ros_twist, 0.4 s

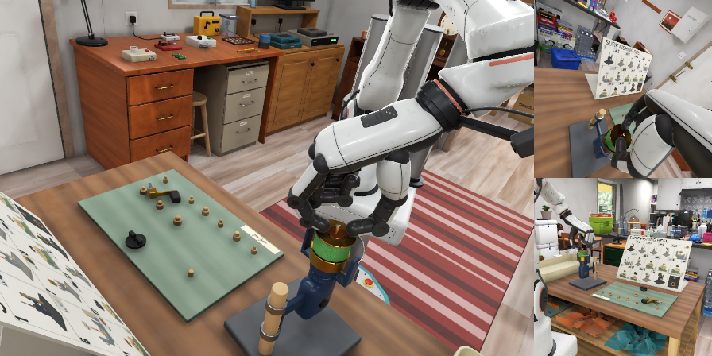R 609 56 206, 1 2 -100, 35 -94 -1, 9, tips 24 44 155, 26 87 157, 9 63 94, -14 60 83, -31 58 76. Base. Camera 1015 96 520, -79 -30 -53, -43 89 15

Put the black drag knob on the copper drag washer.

twist: {linear: {x: 0.000, y: 0.000, z: 0.000}, angular: {x: 0.00, y: 0.00, z: 0.00}}
gripper: {position: 0.025}
thumb: {thumb_x: -0.004, thumb_y: -0.021, thumb_z: 0.002}
index: {index_x: -0.005, index_y: 0.027, index_z: 0.000}
middle: {middle_x: 0.000, middle_y: -0.003, middle_z: 0.028}
ring: {ring_x: 0.001, ring_y: -0.011, ring_z: 0.020}
little: {little_x: -0.002, little_y: -0.002, little_z: 0.009}
cmd_vel: {linear: {x: 0.000, y: 0.000}, angular: {z: 0.000}}
